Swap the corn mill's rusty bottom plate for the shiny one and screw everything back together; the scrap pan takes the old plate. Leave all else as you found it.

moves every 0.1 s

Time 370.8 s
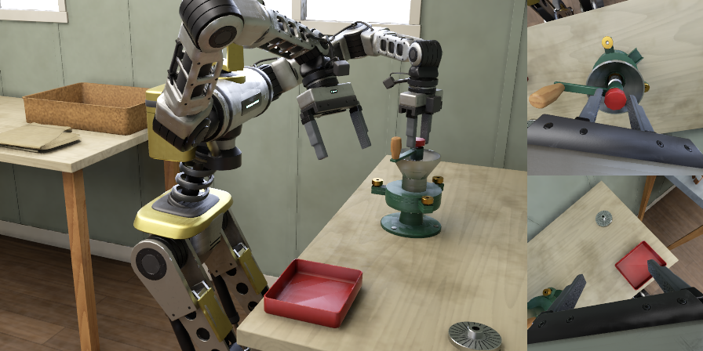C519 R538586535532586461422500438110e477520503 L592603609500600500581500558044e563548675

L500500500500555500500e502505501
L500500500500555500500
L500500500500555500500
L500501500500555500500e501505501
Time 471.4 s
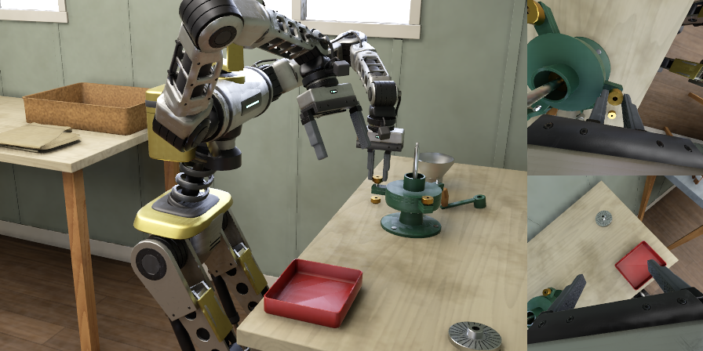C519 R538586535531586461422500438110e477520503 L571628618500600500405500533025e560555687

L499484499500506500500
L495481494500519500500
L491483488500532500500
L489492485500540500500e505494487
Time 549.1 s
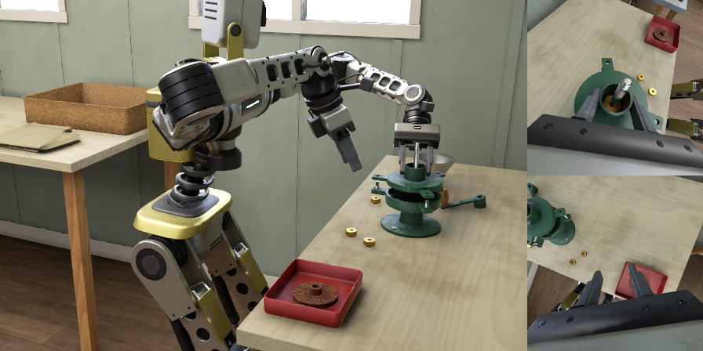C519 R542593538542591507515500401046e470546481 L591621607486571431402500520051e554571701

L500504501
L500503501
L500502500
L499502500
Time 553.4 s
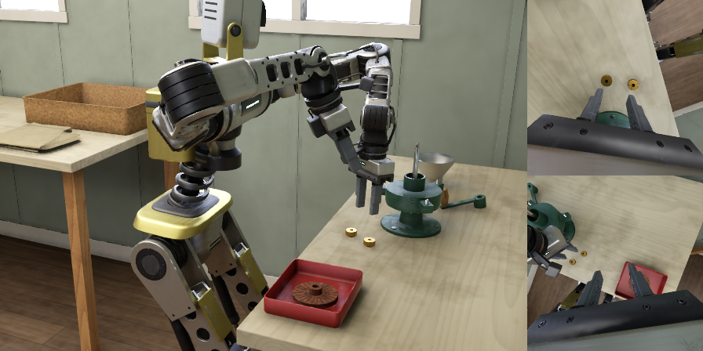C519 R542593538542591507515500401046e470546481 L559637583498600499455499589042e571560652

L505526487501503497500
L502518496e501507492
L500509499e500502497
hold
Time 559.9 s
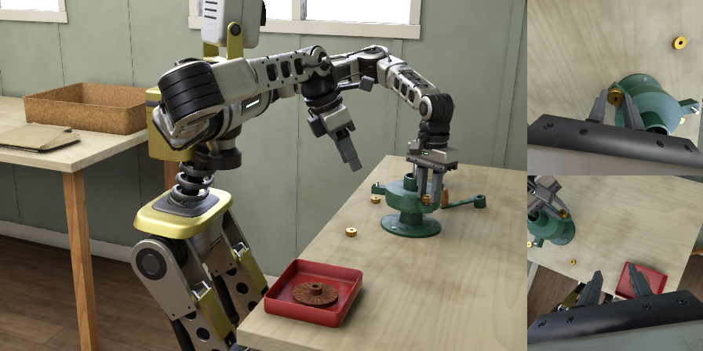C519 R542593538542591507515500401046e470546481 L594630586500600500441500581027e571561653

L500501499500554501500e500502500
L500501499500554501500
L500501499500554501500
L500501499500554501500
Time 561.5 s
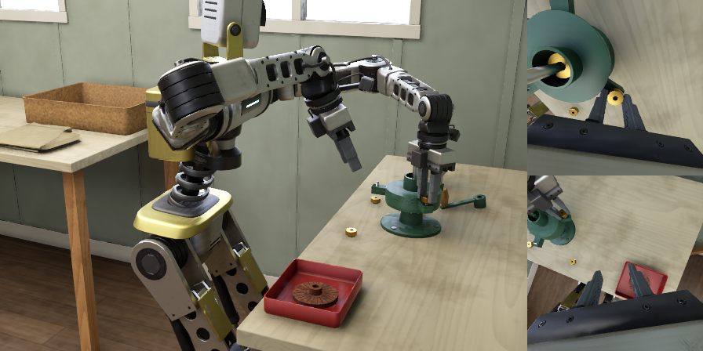C519 R542593538542591507515500401046e470546481 L594630586500600500536500407027e572568654

L500501501500554500500
L500501500500554501500
L500501500500554500500e500502501
L500501500500554500500
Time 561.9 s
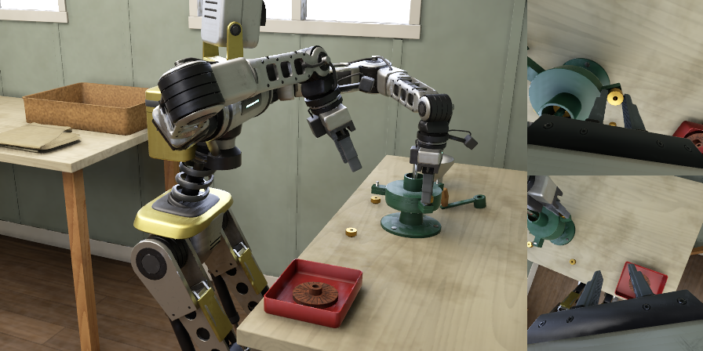C519 R542593538542591507515500401046e470546481 L594630586500600500456500410027e572568655

L500501500500554500500
L500501500500550500500e500500500
L500501500500531501500
hold
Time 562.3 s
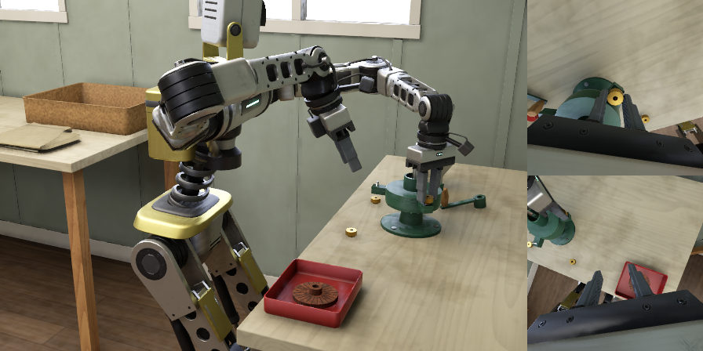C519 R542593538542591507515500401046e470546481 L594630587500600500414500449027e572569655

L500501500500502500500
hold
hold
L500501500500499500510
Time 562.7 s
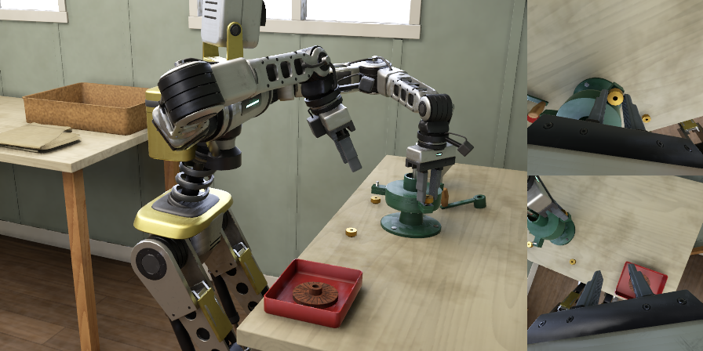C519 R542593538542591507515500401046e470546481 L594630587500600500413500450027e572569655

L500501500500499500509
hold
hold
L500499499500496500500
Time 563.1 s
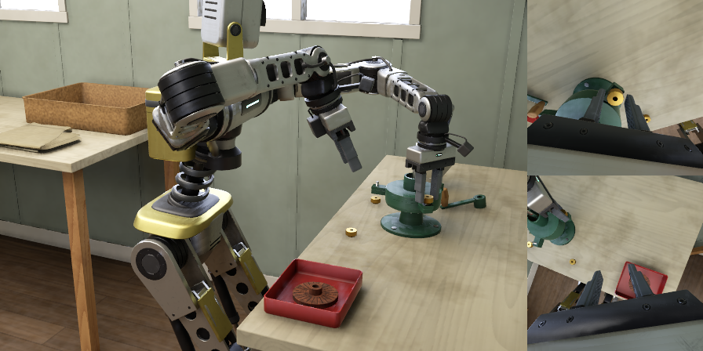C519 R542593538542591507515500401046e470546481 L594630587500600500414500449036e572569655

L500499499500477500500
L500500500500456500500
L500500500500447500500e500497499
L500500500500445500500
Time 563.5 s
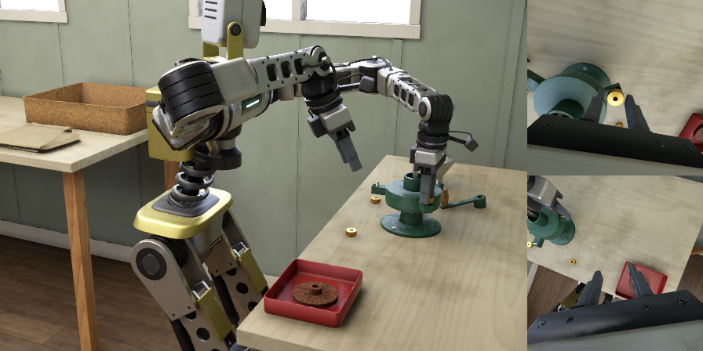C519 R542593538542591507515500401046e470546481 L594630586499600500453500412036e572568655

L500500500500445500500
L500501500501445500500e500498498
L501500500501445500500
L501499500500446499500
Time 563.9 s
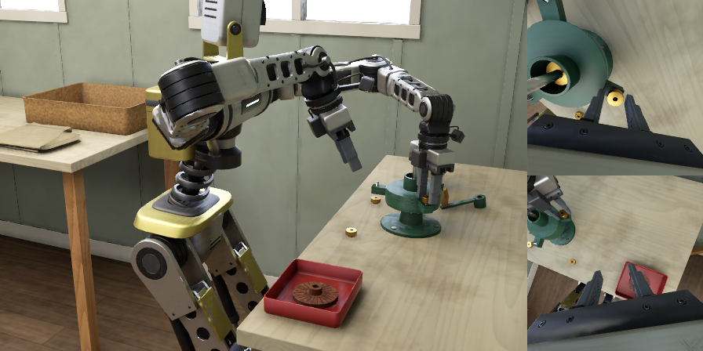C519 R542593538542591507515500401046e470546481 L594630586499600500544501410036e572568654

L500500500500446499500e499495501
L500500500500445500500
L500499500500445500500
L500500500500445500500e500497499
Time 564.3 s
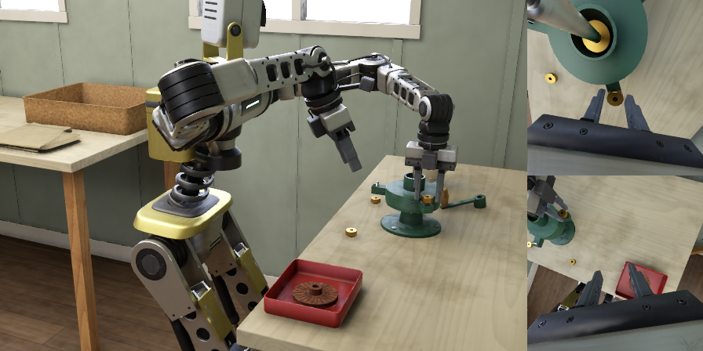C519 R542593538542591507515500401046e470546481 L594630586500600500593500463036e572566654

L500501500500445500500
L500500500500445500500
L500500500500446500500e499494500
L500500500500446500500
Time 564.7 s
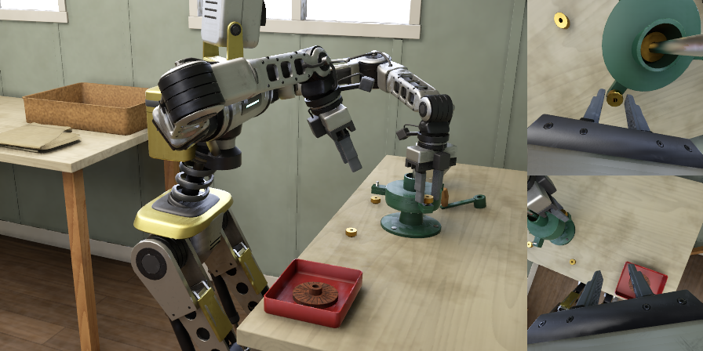C519 R542593538542591507515500401046e470546481 L594630586500600500585500553036e571565654

L500500499500445500500
L500500500500445500500
L500500500500445500500e499494499
L500500500500449500500
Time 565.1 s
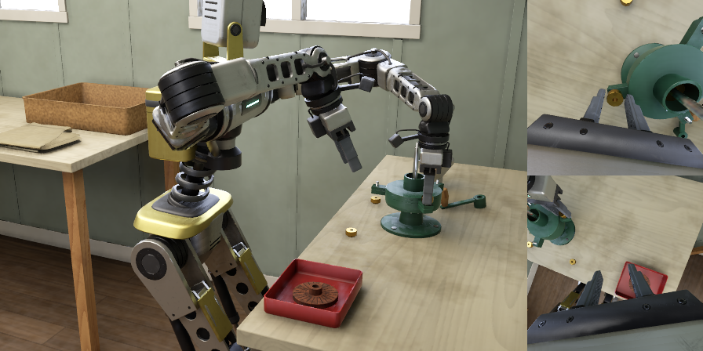C519 R542593538542591507515500401046e470546481 L594630586500600500518500598036e571563654

L500500500500469500500
L500500500500489500500
hold
L500500500500501500478
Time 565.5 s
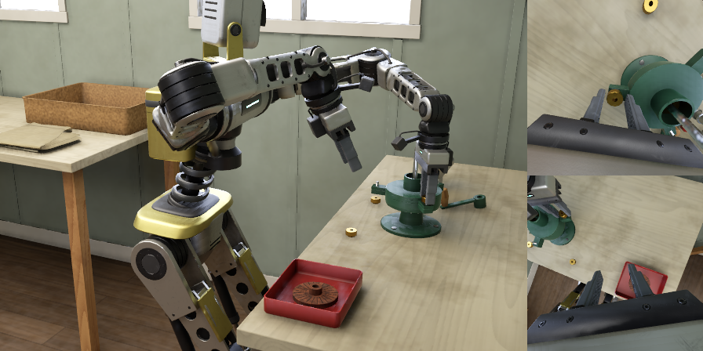C519 R542593538542591507515500401046e470546481 L594630586500600500499500600036e571563653

L500500499500501500500
hold
L500500500
hold
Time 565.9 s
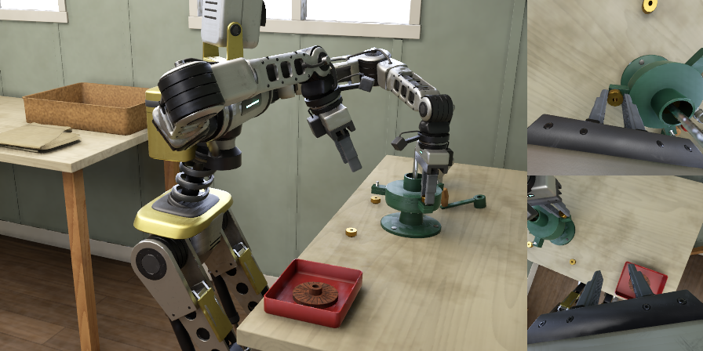C519 R542593538542591507515500401046e470546481 L594630586500600500499500600026e571563653

hold
L500500500500504500500
L500500500500523500500
L500500500500544500500e500501501
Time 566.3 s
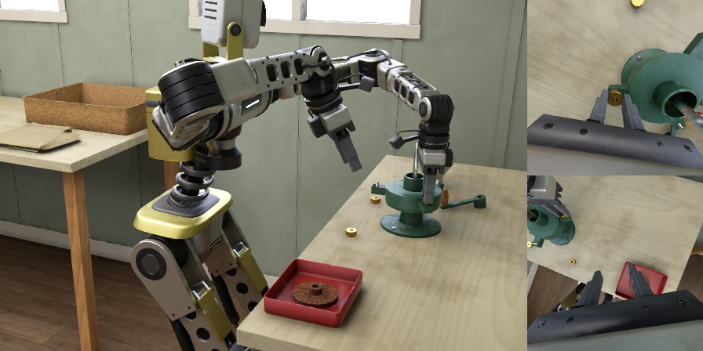C519 R542593538542591507515500401046e470546481 L594630586500600500524500597025e571563653

L500500500500553500500
L500500500500554500500
L500500500500555501500
L500500500500555501500e500502501
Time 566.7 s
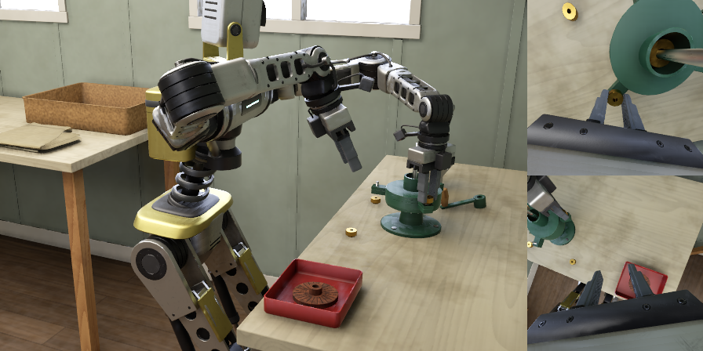C519 R542593538542591507515500401046e470546481 L594630586500600500583500556025e571565654

L500500500500555500500
L500500500500555500500
L500500500500554501500e500502500
L500500500500554501500
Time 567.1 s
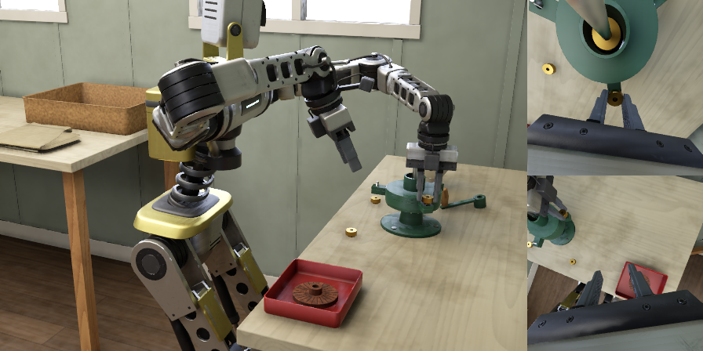C519 R542593538542591507515500401046e470546481 L594630586500600501597500477025e572566654

L500500500500555501500
L500500500500555501500e500502501
L500500500500555501500
L500500500500555501500
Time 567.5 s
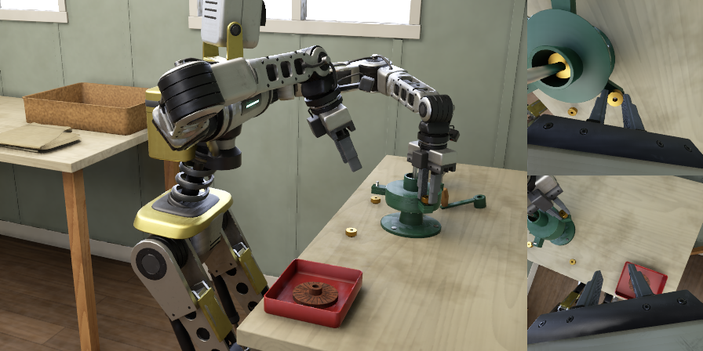C519 R542593538542591507515500401046e470546481 L594630586500600500548500412025e572567654

L500500500500555501500e500502500
L500500500500555500500
L500500500500555500500
L500500500500555500500e500501501
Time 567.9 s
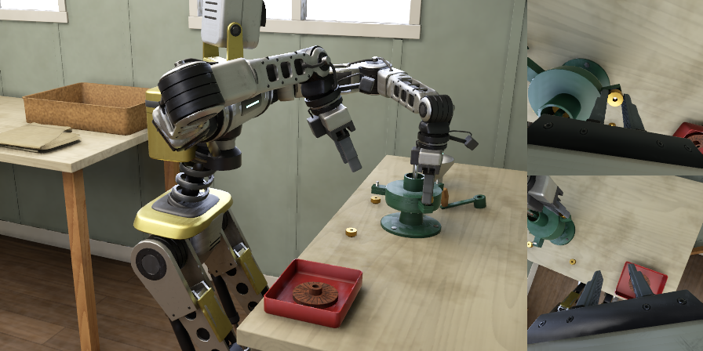C519 R542593538542591507515500401046e470546481 L594630586500600500457500410025e572569654

L500500500500554501500
L500500500500551501500
L500500500500532500500
hold
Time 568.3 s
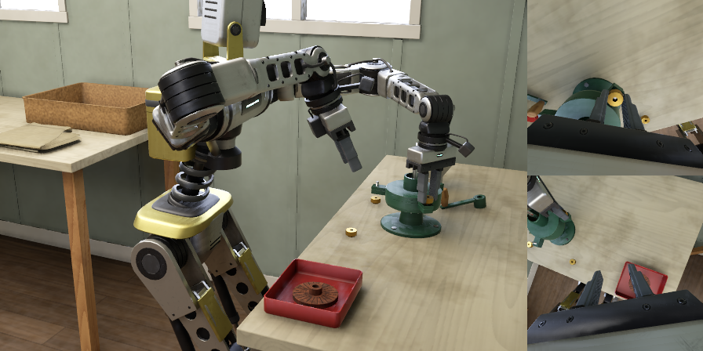C519 R542593538542591507515500401046e470546481 L594630586500600501414500449025e572570654

hold
L500500500500500500500
hold
L500500500500500500511
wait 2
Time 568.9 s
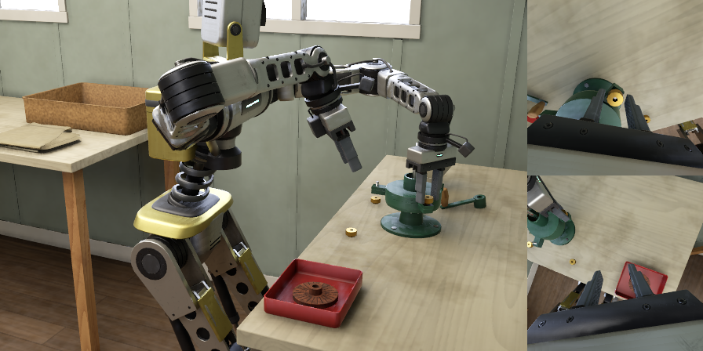C519 R542593538542591507515500401046e470546481 L594630586500600501414500449036e572570654

hold
L500500500500496500500
L500500500500477500500e500497499
L500500500500456500500
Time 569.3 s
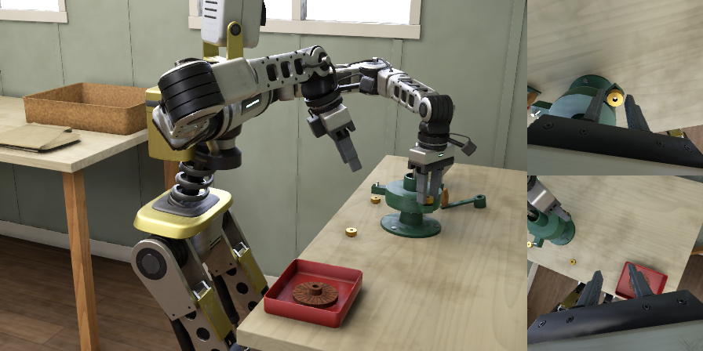C519 R542593538542591507515500401046e470546481 L594630586500600501429500430036e572569654

L500500500500447500500e500497499
L500500500500446500500
L500499500500445499500e500496499
L500500500500445499500
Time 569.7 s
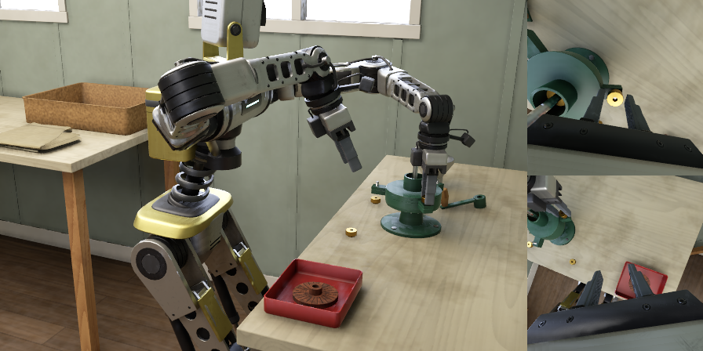C519 R542593538542591507515500401046e470546481 L594630586500600500504500400036e572568654

L500500500500445500500
L500500500500445500500e500497498
L500500500500446500500
L499500500500446500500e500497499
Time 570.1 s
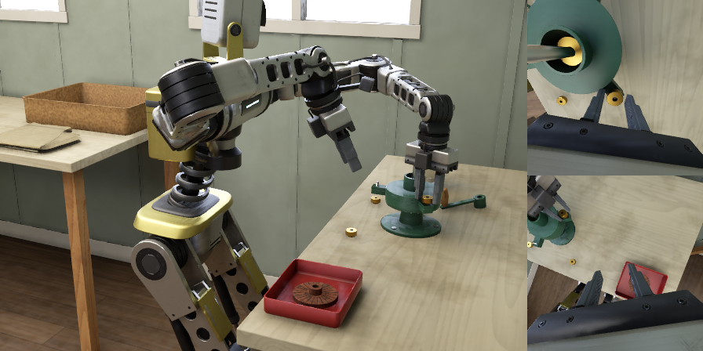C519 R542593538542591507515500401046e470546481 L594630586500600500570500428036e572567654

L500500500500445500500
L500500500500445500500e500496498
L500500500500445500500
L500500500500445500500
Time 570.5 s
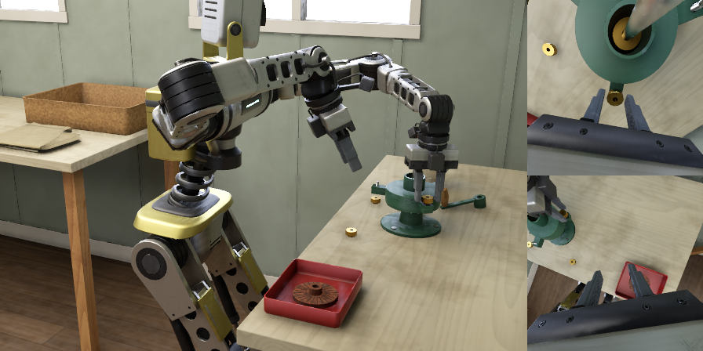C519 R542593538542591507515500401046e470546481 L594630586500600500599500514036e571566654

L500500500500446500500e499495500
L500500500500446500500
L500499500500445500500
L500500500501445500500e500497497
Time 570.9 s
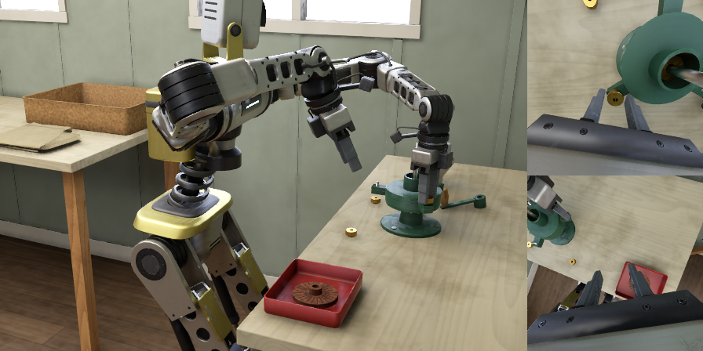C519 R542593538542591507515500401046e470546481 L594630586500600500556500583036e571565654

L500500500500445500500
L500500499500449500500e499495499
L500500500500469500500
L500500500500489500500
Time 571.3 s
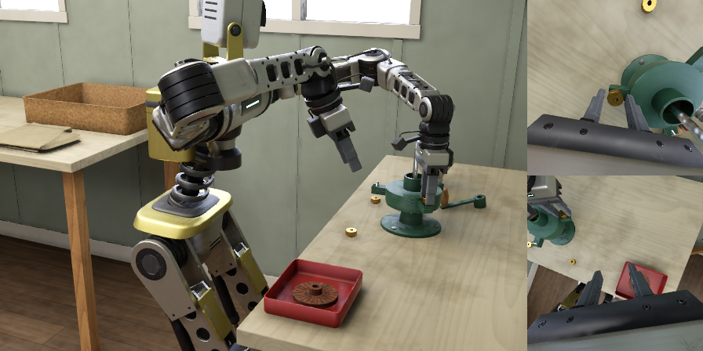C519 R542593538542591507515500401046e470546481 L594630586500600500500500600036e571563653

hold
L500500500500500500478
hold
hold
hold
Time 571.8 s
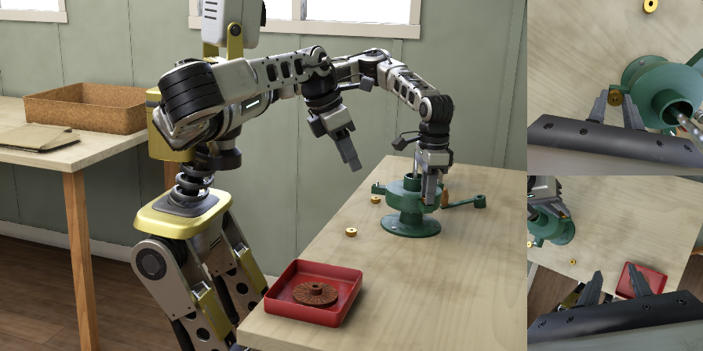C519 R542593538542591507515500401046e470546481 L594630586500600500499500600027e571563653

L500500500500504500500
L500500500500524500500
L500500500500545500500
L500500500500553500500e500502502
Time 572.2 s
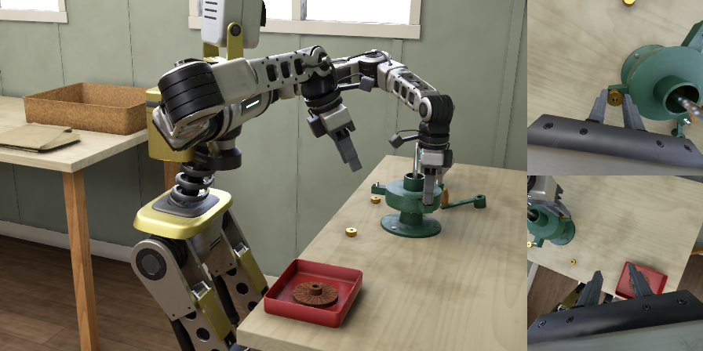C519 R542593538542591507515500401046e470546481 L594630586500600500534500594027e571564653

L500500500500554500500
L500500500500555500500
L500500500500555501500e500501500
L500500500500554501500
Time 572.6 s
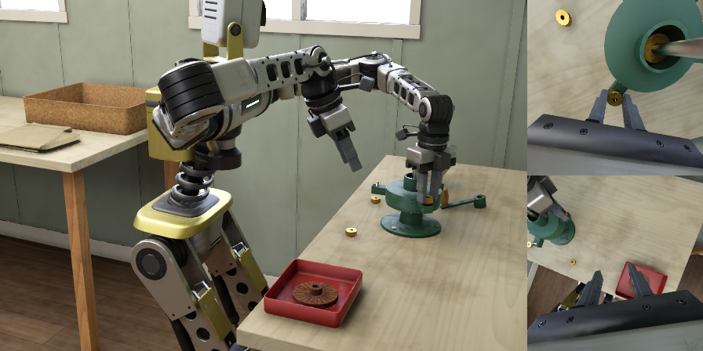C519 R542593538542591507515500401046e470546481 L594630586500600501592500538027e571565654

L500500500500554500500
L500500500499555501500
L500500500499555501500e500502502
L500500500500555500500
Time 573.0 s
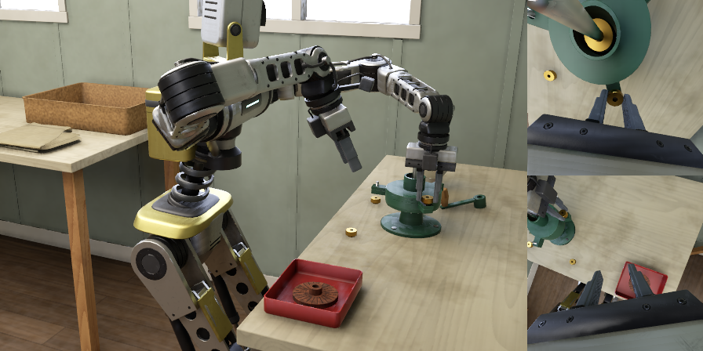C519 R542593538542591507515500401046e470546481 L594630586500600500590500457027e572567654

L500500500500555500500
L500500500500555500500e500501501
L500500500500555500500
L500500500500555500500
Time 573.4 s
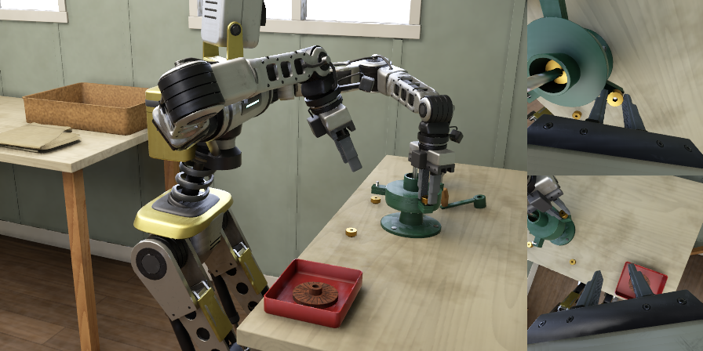C519 R542593538542591507515500401046e470546481 L594630586500600500528500404027e572568654

L500500500500555500500
L500500500500555501500e500500499
L500500500500554501500
L500500500500554500500
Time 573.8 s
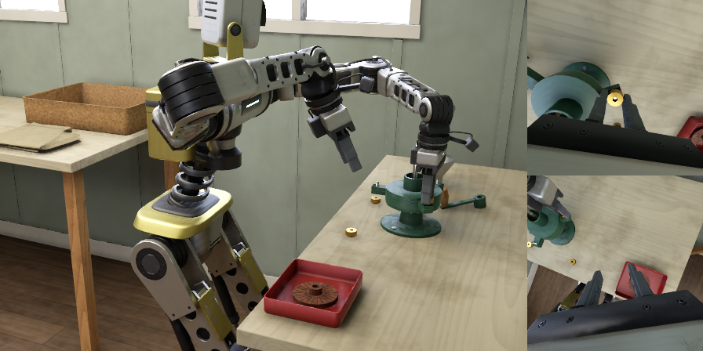C519 R542593538542591507515500401046e470546481 L594630586499600500457500410027e572569654

L500500500500551500500
L500500500500532500500e500498499
L500500500500511500500
hold
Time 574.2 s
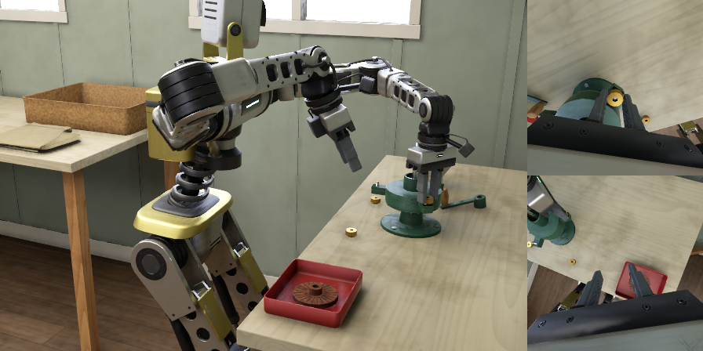C519 R542593538542591507515500401046e470546481 L594630586500600501414500449027e572569654

hold
L500500500500500500510
hold
hold
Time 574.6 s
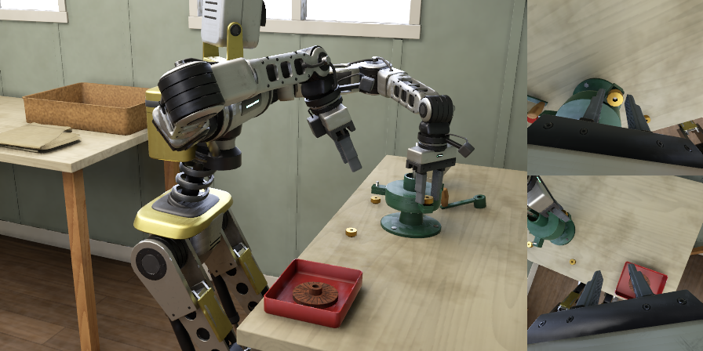C519 R542593538542591507515500401046e470546481 L594630586500600501414500450037e572569654

hold
L500500500500488500500
L500500500500466500500
L500500500500451500500
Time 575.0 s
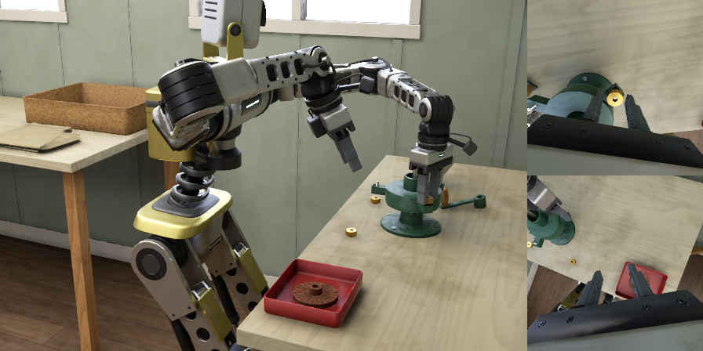C519 R542593538542591507515500401046e470546481 L594630586500600500435500424037e572569654

L500500500500447500500e500497499
L500500500500446500500
L500499500500446499500
L500500500501446500500e500498498
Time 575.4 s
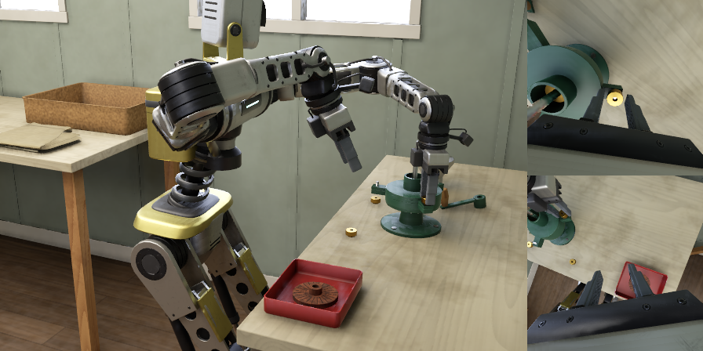C519 R542593538542591507515500401046e470546481 L594630586500600500512500401037e572568654

L500500500500446500500
L500500500500446499500e500496499
L500500500500447500500
L500500500500447500500
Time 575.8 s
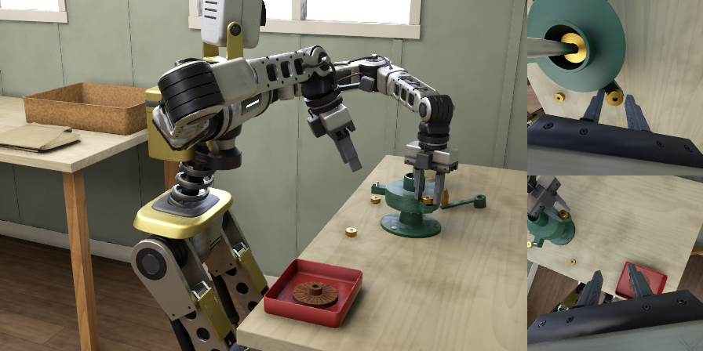C519 R542593538542591507515500401046e470546481 L594630586500600500581500441037e572567654

L500500500500446500500e500496498
L500500500500446500500
L500500500500446500500
L500501500500446500500e500497498
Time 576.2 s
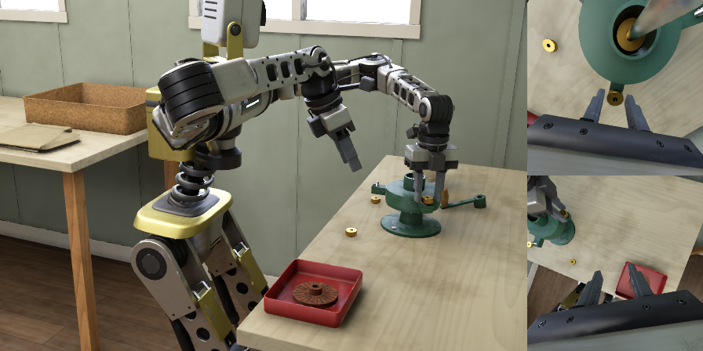C519 R542593538542591507515500401046e470546481 L594630586500600500598500520037e572566654

L500500500500446500500
L500499500500447500500
L500500500500447500500e499495500
L500500500500446500500
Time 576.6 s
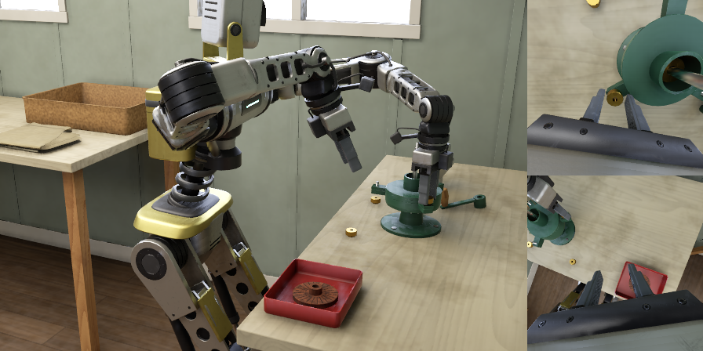C519 R542593538542591507515500401046e470546481 L594630586500600500552500585037e571564654

L500500500500446500500
L499500500500446500500e500495497
L500500500500446500500
L500500500500447500500
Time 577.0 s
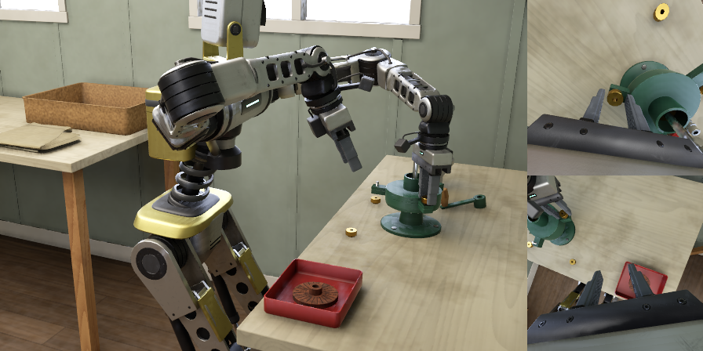C519 R542593538542591507515500401046e470546481 L594630586500600500473500596037e571563653

L500500500500447500500e499495499
L500500500500446500500
L500500500500446500500
L500500500500446500500e499494498
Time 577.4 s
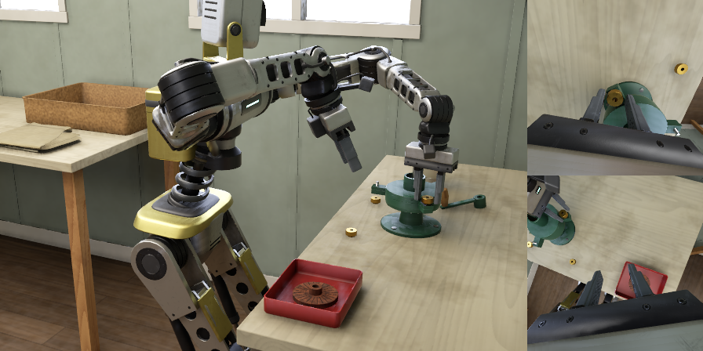C519 R542593538542591507515500401046e470546481 L594630586500600500416500555037e571561653

L500500500500446500500
L500500500500459500500
L500500500501481500500
hold
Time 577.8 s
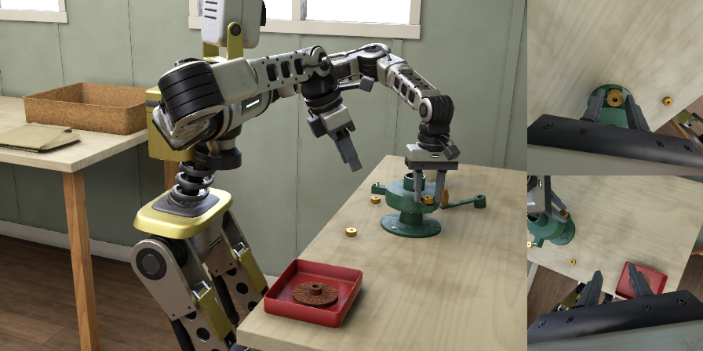C519 R542593538542591507515500401046e470546481 L594630586499600501400499499037e570559652

hold
L500500500500500500477
hold
hold
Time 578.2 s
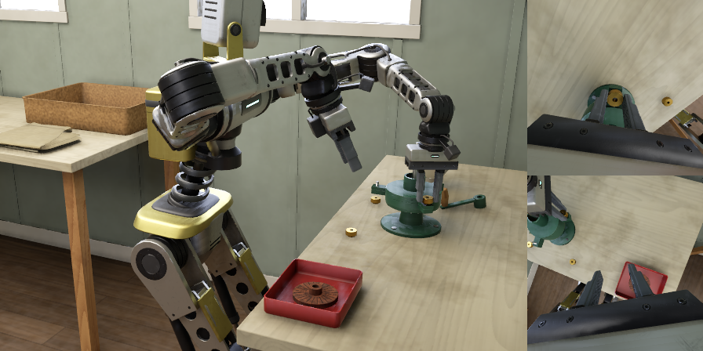C519 R542593538542591507515500401046e470546481 L594630586500600501400500499027e570559652

hold
L500500500500512500500
L500500500500533500500
L500500500499546500500e500501503
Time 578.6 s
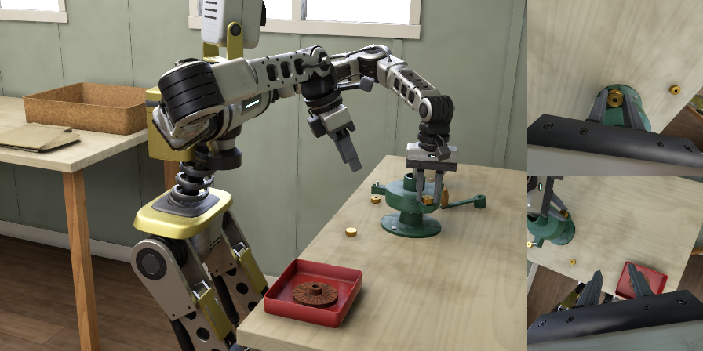C519 R542593538542591507515500401046e470546481 L594630586500600501405500532027e571560652

L500500500499550500500
L500500500500551500500
L500500500500551500500
L500500500500551500500e501504500
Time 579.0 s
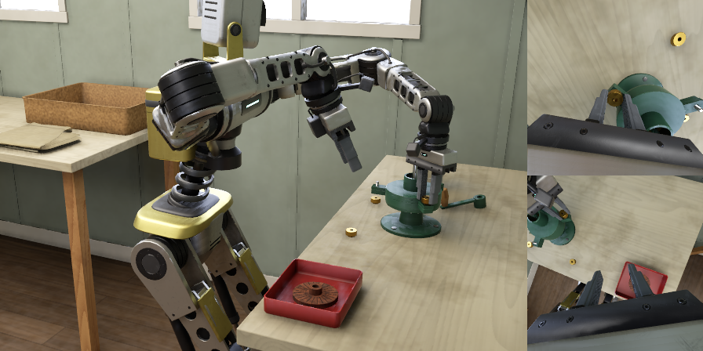C519 R542593538542591507515500401046e470546481 L594630586500600500454500589027e571562653

L500500500500551500500
L500500500500551500500
L500500500500551501500e500501500
L500500500500551501500
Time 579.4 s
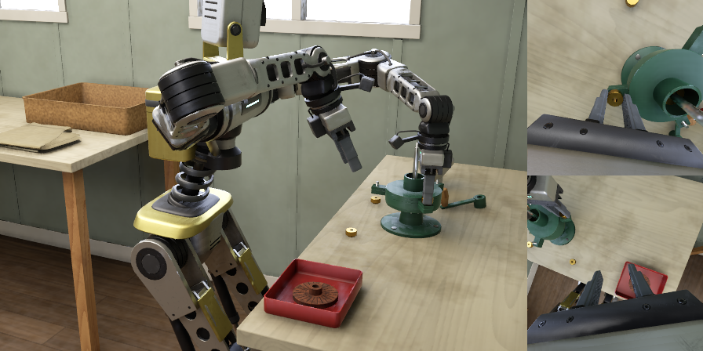C519 R542593538542591507515500401046e470546481 L594630586500600501530500595027e571563653

L500500500500551500500
L500500500500551500500
L500500499500551500500e500501500
L500500499500551501500
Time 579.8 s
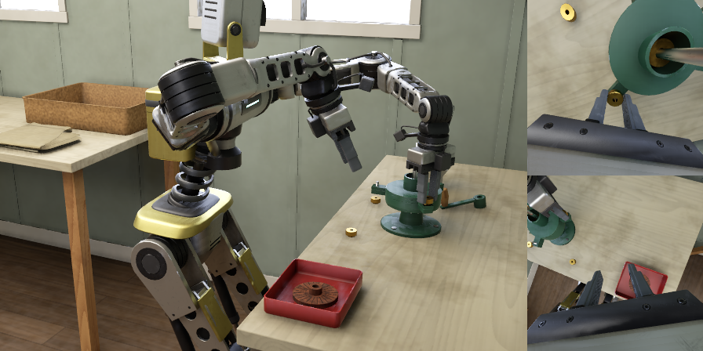C519 R542593538542591507515500401046e470546481 L594630586500600501588500547027e571565654

L500500499500551501500
L500500499499551501500
L500500499499551501500e500501501
L500500499499551501500
